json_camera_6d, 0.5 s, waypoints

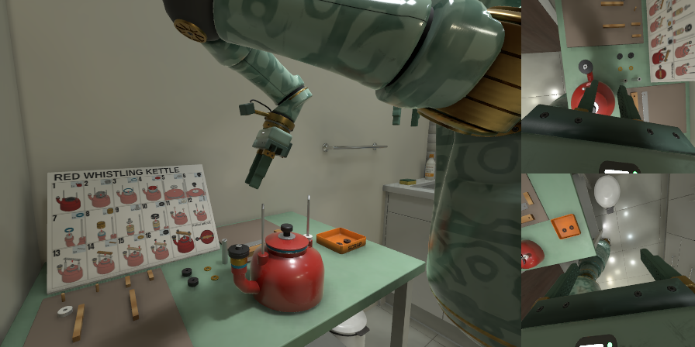R 499 -176 809, -2 99 15, 84 -7 53, 110. L -17 17 527, -41 91 0, -27 -12 96, 36. Base. Camera 345, 0 -99 -13
{"right": {"position": [0.499, -0.176, 0.809], "rotation": [-0.535, -0.137, 0.833, 0.844, -0.067, 0.532], "gripper": 0.110}, "left": {"position": [-0.017, 0.017, 0.527], "rotation": [-0.872, -0.392, -0.292, -0.266, -0.122, 0.956], "gripper": 0.036}, "base": [0.000, 0.000, 0.000]}

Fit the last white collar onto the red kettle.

{"right": {"position": [0.499, -0.176, 0.809], "rotation": [-0.535, -0.137, 0.833, 0.844, -0.068, 0.531], "gripper": 0.110}, "left": {"position": [-0.198, 0.097, 0.491], "rotation": [-0.902, -0.430, -0.041, 0.018, -0.133, 0.991], "gripper": 0.036}, "base": [0.000, 0.000, 0.000]}
